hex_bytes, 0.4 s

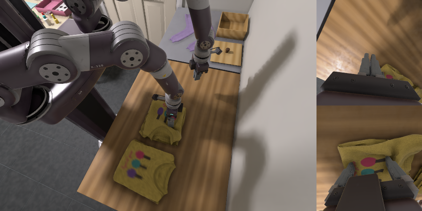R 24 702 322, -2 100 -6, -19 -6 -98, 94. L 158 606 499, 1 100 0, 19 0 -98, 7. Base. Camera 728, -6 87 48, 100 7 0

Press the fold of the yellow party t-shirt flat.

81682E6CA7F37FA80F366800800800800800800E86800800800
